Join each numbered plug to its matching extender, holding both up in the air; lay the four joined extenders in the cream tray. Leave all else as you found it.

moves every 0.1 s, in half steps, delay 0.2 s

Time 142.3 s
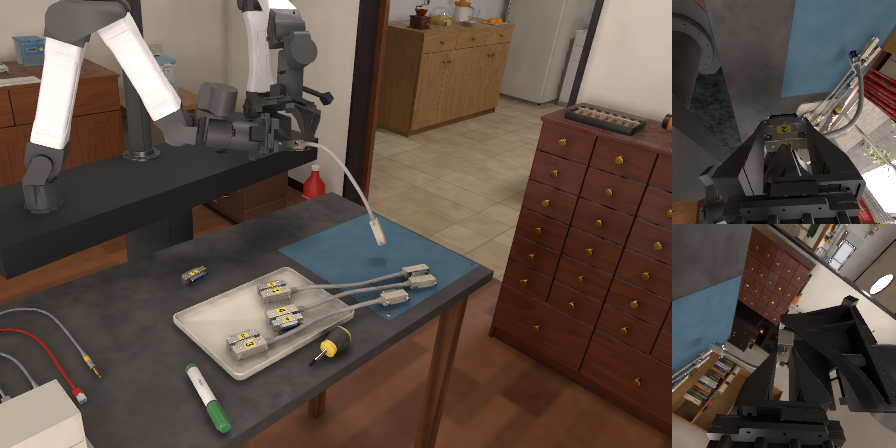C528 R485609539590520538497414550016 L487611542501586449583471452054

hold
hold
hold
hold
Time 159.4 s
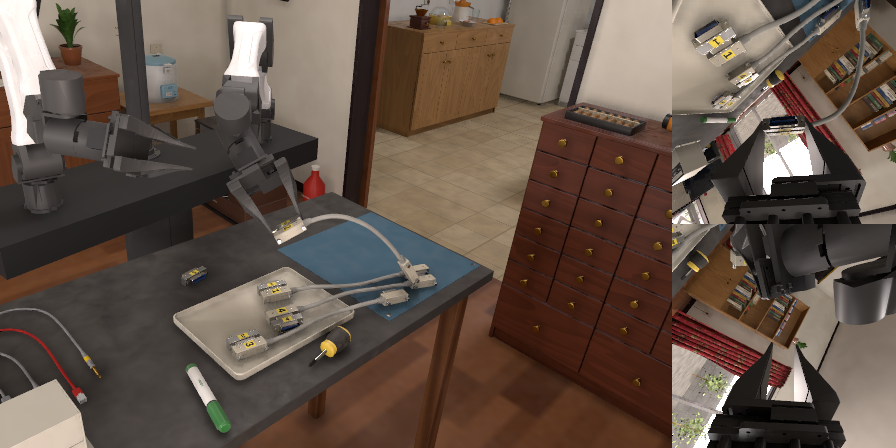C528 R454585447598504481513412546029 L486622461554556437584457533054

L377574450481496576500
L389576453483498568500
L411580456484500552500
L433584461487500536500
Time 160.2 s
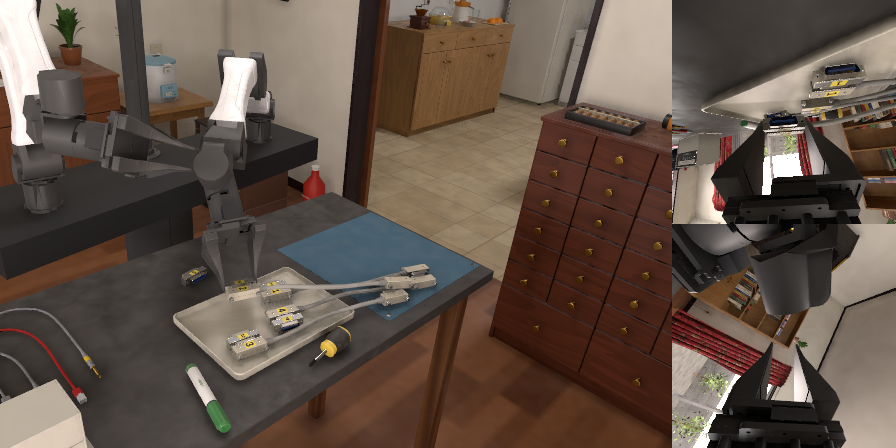C528 R454585447598504480513412546029 L467647453531569434592497540054

L474544488496502507500
L476538490
hold
hold
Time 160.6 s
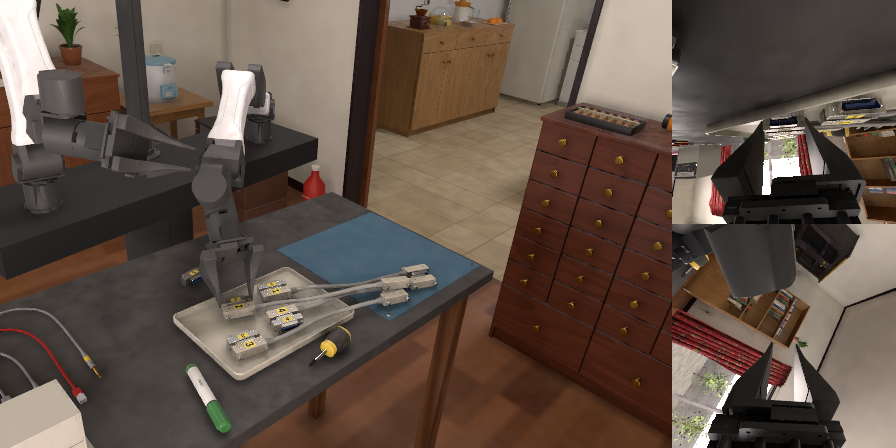C528 R454585447598504480513412546029 L465653453530569434592499540054

hold
R505486485493504496540 L477536499500502506512
R505486485493504496540
R505486485493504496532
L479534500
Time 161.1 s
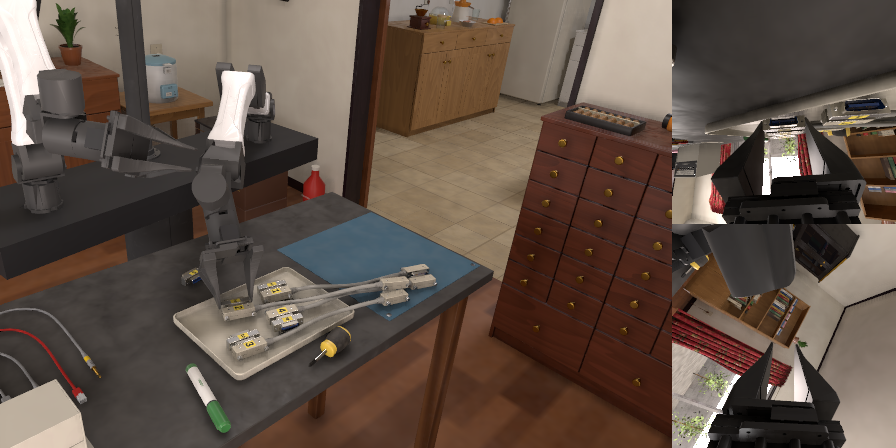C528 R454585447598504480513412546049 L465653452530569434591499540066

L482524499
L481484492494502505500
L485446489491502503500
L489430501494500500500
L493418517497498497500
L489396536497496497500
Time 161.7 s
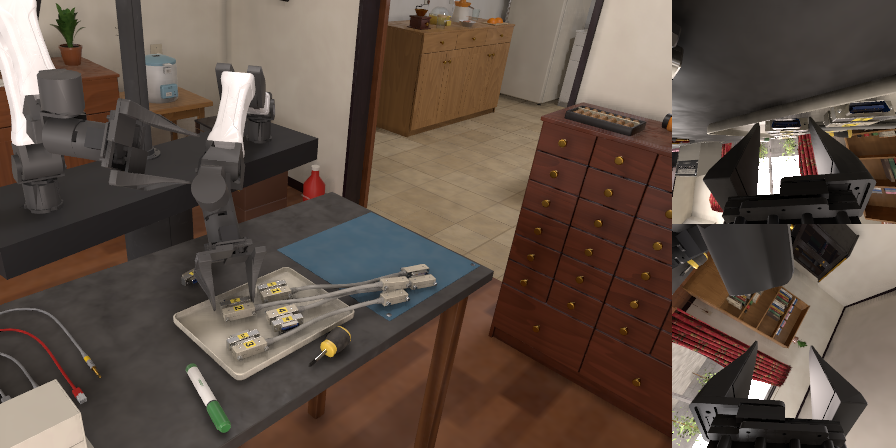C528 R454585447598503480512412546070 L465653452529569433592500540066

L484374552497496497504
L480356565492496498500
R504488487 L477348576488498498500
L477354595
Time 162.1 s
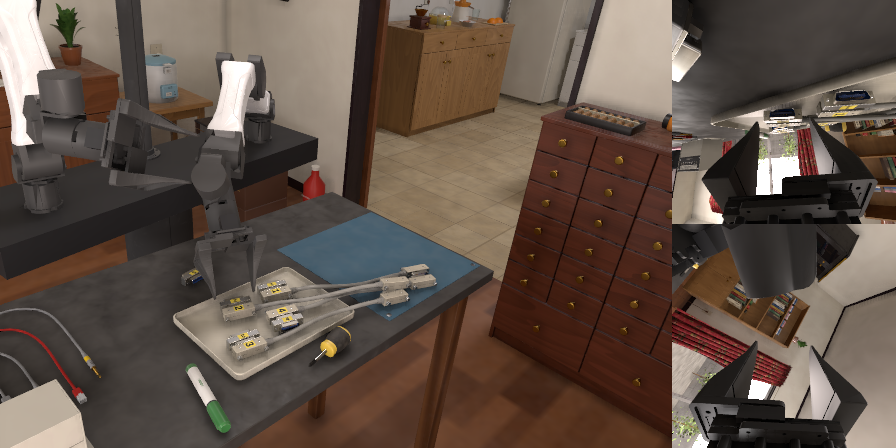C528 R454585447598503480512412546070 L465647456530569434591499541070

L480370605490498499500
L485400598494498500500
L489430583498496499500
L491460556500496500500
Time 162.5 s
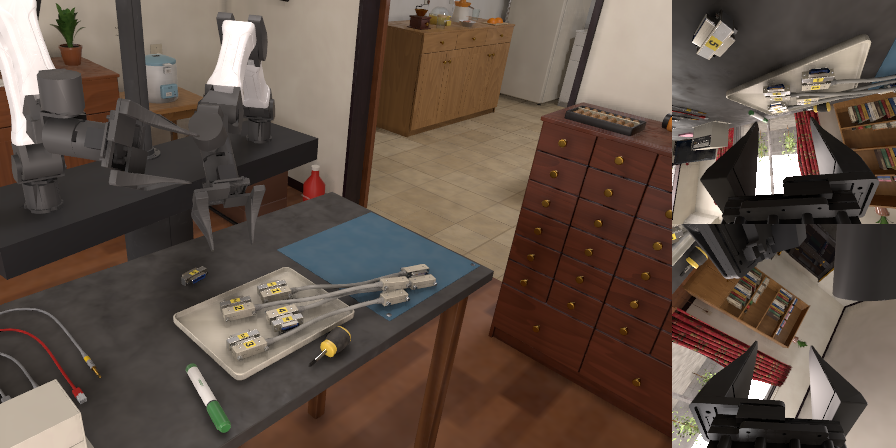C528 R454585447598503480512412546070 L462627472530568433592499540070

hold
hold
hold
hold
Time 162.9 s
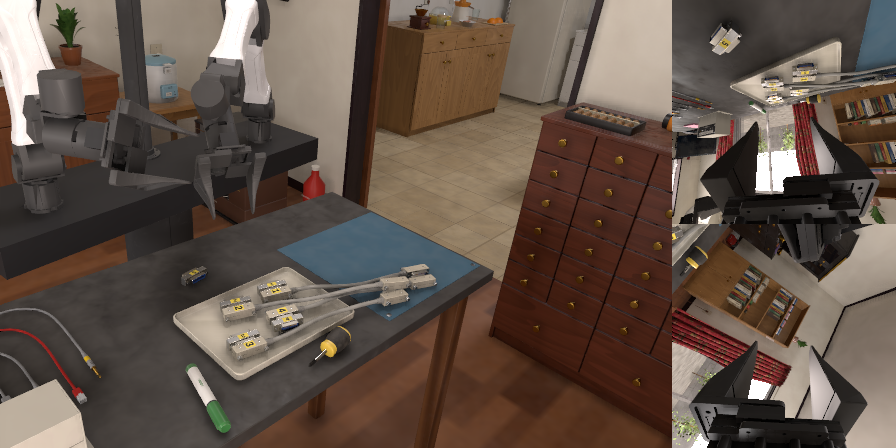C528 R454585447598503480512412546070 L462621478530568433591499540070

hold
hold
hold
hold
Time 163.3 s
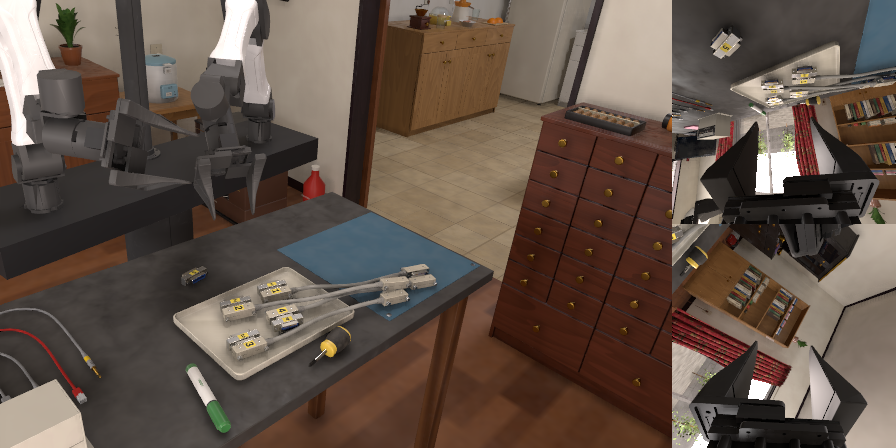C528 R454585447598503480512412546070 L462622479530568433591499540070

hold
hold
hold
hold
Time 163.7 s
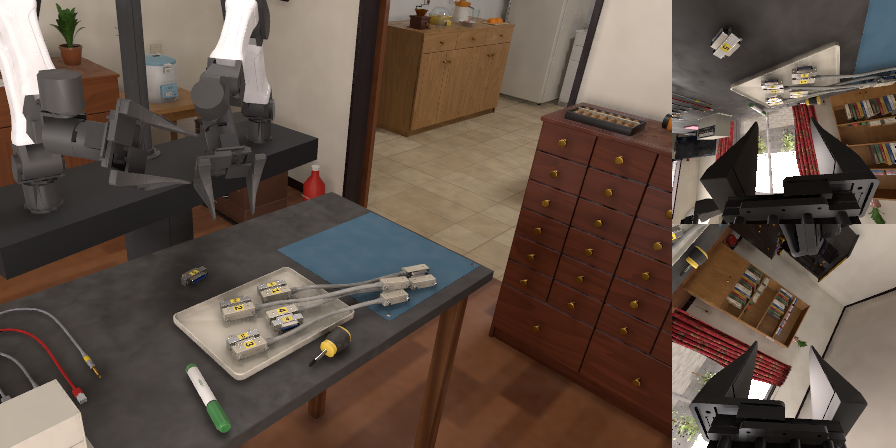C528 R454585447598503480512412546070 L462622479530568433591499540070

hold
hold
hold
hold
hold
hold
hold
hold
hold
hold
hold
hold
hold
hold
L496490513
done
